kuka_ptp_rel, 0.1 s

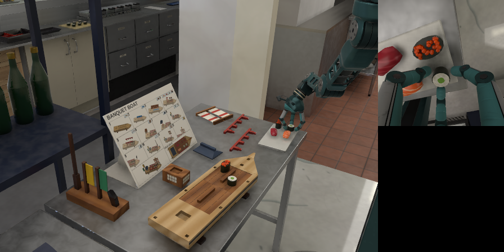R joints 61 35 47 38 -93 73, 357 -369 34, -1 0 -100, -72 -70 1, 42, tips 0 -29 152, 26 15 152, -25 15 153. Torso joints 766. Base. Camera -26 1218 831, 46 -76 -46, -85 -53 2

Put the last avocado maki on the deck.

GRIP(33.9)
SET_thumb({thumb_x 0.0, thumb_y 2.0, thumb_z 0.0})
SET_index({index_x -2.0, index_y -1.0, index_z 0.0})
SET_middle({middle_x 2.0, middle_y -1.0, middle_z 0.0})
